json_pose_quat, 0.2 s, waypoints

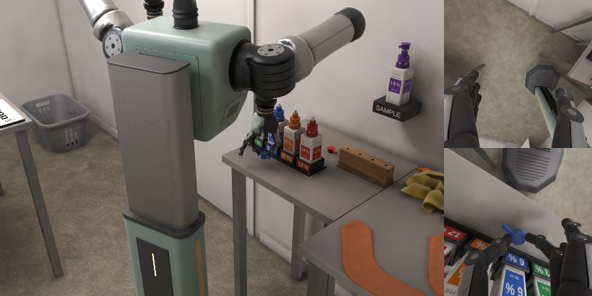R 373 -65 905, 0 1 -100, -26 97 1, 20, tips 0 -19 144, 23 80 144, 0 19 146, -23 82 143. L 442 428 1157, 0 0 -100, 0 -100 0, 126, tips 0 76 145, 23 -74 147, 0 -74 147, -23 -74 147. Base. Camera -917 -717 1720, 74 47 -48, 53 -85 -3
{"right": {"position": [0.373, -0.065, 0.905], "rotation": [0.000, 0.131, -0.991, -0.004], "gripper": 0.020, "thumb": [0.000, -0.019, 0.144], "index": [0.023, 0.080, 0.144], "middle": [0.000, 0.019, 0.146], "ring": [-0.023, 0.082, 0.143]}, "left": {"position": [0.442, 0.428, 1.157], "rotation": [0.001, 1.000, 0.000, -0.001], "gripper": 0.126, "thumb": [0.000, 0.076, 0.145], "index": [0.023, -0.074, 0.147], "middle": [0.000, -0.074, 0.147], "ring": [-0.023, -0.074, 0.147]}, "base": [0.000, 0.000, 0.000]}

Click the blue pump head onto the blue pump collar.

{"right": {"position": [0.375, -0.068, 0.916], "rotation": [0.001, 0.114, -0.994, -0.003], "gripper": 0.005, "thumb": [0.000, -0.005, 0.139], "index": [0.023, 0.077, 0.145], "middle": [0.000, -0.004, 0.137], "ring": [-0.023, 0.080, 0.144]}, "left": {"rotation": [0.000, 1.000, 0.000, 0.000]}}
